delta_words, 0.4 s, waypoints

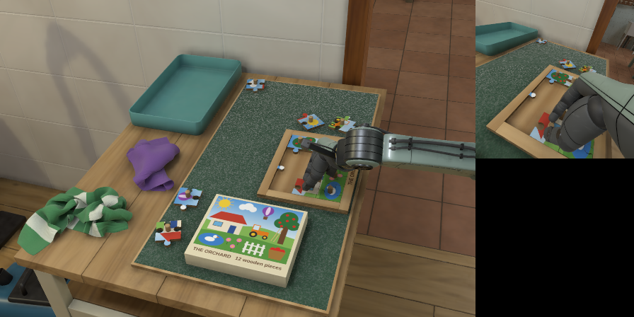R 122 803 910, -41 91 9, 22 1 98, 4, tips 19 39 148, 22 69 150, 8 54 76, -13 52 67. Camera 1674, -4 62 78, 100 6 0

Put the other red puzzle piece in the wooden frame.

R left 37 up 51 near 13 ccw 12 open 13t500492500i499511500m500499508r500497510
